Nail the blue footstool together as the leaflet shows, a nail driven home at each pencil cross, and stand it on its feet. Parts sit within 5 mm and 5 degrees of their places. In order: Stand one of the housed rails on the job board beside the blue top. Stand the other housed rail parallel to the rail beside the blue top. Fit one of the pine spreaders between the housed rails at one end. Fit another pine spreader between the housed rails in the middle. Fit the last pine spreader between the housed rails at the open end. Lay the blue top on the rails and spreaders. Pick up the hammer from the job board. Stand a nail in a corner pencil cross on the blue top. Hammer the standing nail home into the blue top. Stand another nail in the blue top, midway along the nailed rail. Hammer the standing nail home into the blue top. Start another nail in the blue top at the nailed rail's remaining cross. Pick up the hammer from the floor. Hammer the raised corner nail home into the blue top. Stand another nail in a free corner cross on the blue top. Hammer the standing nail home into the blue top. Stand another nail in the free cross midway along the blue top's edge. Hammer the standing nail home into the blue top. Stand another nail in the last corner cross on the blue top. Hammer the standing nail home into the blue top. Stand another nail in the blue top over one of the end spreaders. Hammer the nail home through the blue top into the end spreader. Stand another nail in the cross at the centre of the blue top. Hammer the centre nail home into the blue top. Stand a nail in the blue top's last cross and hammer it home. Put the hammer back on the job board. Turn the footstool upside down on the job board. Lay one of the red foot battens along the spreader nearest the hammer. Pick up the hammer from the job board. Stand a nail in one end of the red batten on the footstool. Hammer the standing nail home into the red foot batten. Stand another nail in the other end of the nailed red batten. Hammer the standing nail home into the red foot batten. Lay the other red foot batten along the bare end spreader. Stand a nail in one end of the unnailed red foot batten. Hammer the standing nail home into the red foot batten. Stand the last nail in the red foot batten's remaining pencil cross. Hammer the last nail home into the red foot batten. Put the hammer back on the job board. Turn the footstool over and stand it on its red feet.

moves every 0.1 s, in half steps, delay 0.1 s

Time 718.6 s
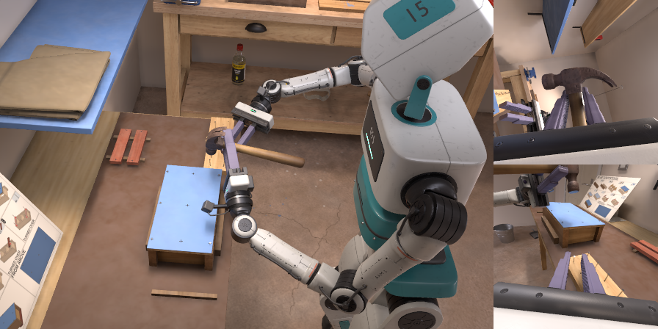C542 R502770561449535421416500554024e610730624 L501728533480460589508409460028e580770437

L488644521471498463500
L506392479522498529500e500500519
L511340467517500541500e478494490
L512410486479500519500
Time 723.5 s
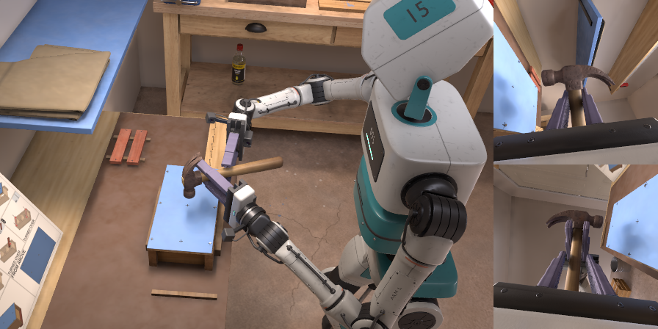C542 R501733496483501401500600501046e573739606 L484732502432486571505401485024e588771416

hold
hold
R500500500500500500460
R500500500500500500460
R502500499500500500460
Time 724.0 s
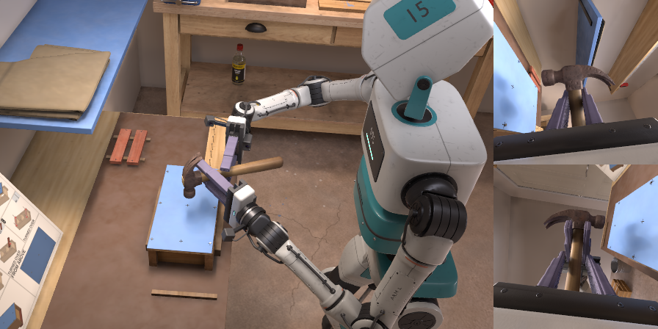C542 R501733494483501401500600501046e572739605 L484732503432486572505401485024e588771416

R502500499500500500460
R502500499500500500475
hold
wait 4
L500496500500498500526
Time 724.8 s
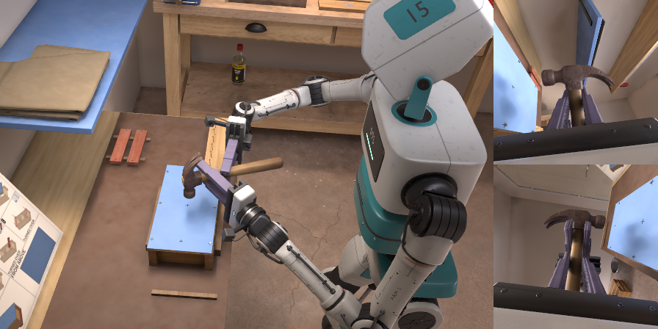C542 R501733494483501401500600501025e572739605 L484732502432486572505401485024e588771416

hold
hold
hold
R500500500
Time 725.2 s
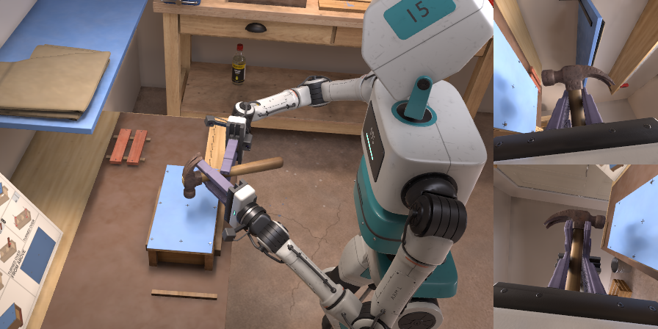C542 R501734494483501401501600501025e573739606 L484731502431485571506401485038e588771417

hold
R500492500499500504500
hold
hold
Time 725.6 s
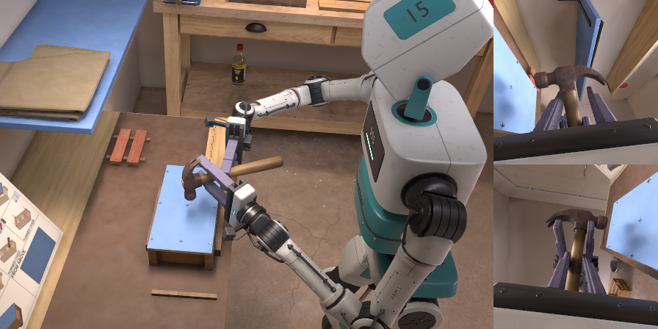C542 R501734494483502401501600502025e572739606 L484731502431485571506401485050e588771417

hold
hold
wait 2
L502502499
hold
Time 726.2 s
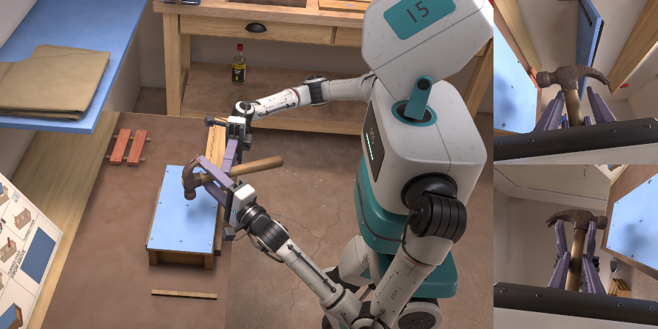C542 R501733494483502401501600502025e572739606 L484732502431486571505401485050e588771417

hold
L500500500
hold
L500500500500502500500
L502500499498508501500
L501502497496516499497
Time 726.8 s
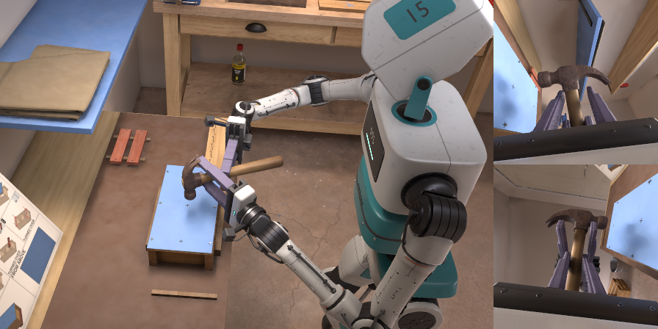C542 R501733494483502401501600502025e572739606 L484732503432486572505401485050e587770414

L501506496495524497500
L499508490492528496500e442438416
L498510486490530495500e460456452
L503506489492532494500e468474485
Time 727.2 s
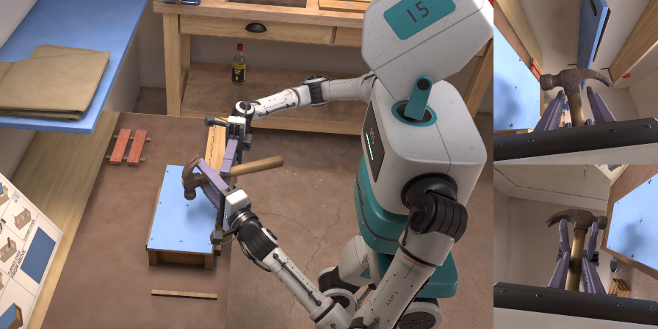C542 R501733494483502401501600502025e572739606 L483733501445491583501401490047e576759398

L503504491494530495500e473484500
L504502492495526497500
L500500494496518499500
L495500497497510499500
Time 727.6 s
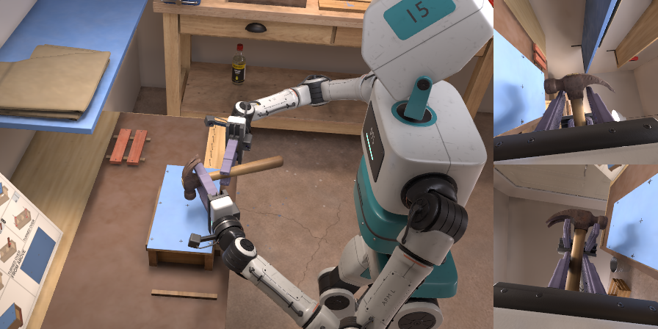C542 R501733494483502401501600502025e572739606 L484734499464496593496400495047e570756399

hold
L498500501
L500500500500500500460
L500500500500500500460
L500500500500500500460
